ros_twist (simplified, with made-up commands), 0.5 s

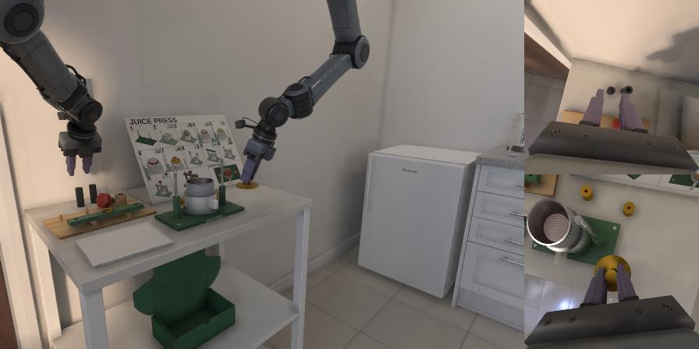R 190 -130 105, 35 14 -93, 40 -92 1, 21. L 540 224 123, 50 1 -86, 2 -100 0, 30. Base. Camera -475 495 334, 68 -70 -24, -72 -70 1

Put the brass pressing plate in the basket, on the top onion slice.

right_twist: {linear: {x: -0.028, y: 0.170, z: 0.095}, angular: {x: 0.00, y: -0.01, z: 0.07}}
right_gripper: {position: 0.000}
left_twist: {linear: {x: 0.000, y: 0.000, z: 0.000}, angular: {x: 0.00, y: 0.00, z: 0.00}}
left_gripper: {position: 0.030}
cmd_vel: {linear: {x: 0.000, y: 0.000}, angular: {z: 0.000}}
